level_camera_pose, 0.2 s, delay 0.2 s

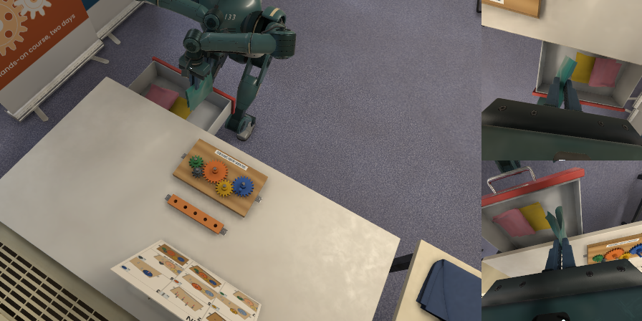R -80 984 877, -13 95 -27, 86 -2 -51, 4. L -126 988 797, -5 99 -11, -86 1 51, 11. Base. Camera 1955, 5 90 43, 100 -6 0
R480746469487595473586498449004 L468747449495599489414501551011 B500500500

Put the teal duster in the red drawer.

R483755468491595471586493449006 L471756448499599487414506551005
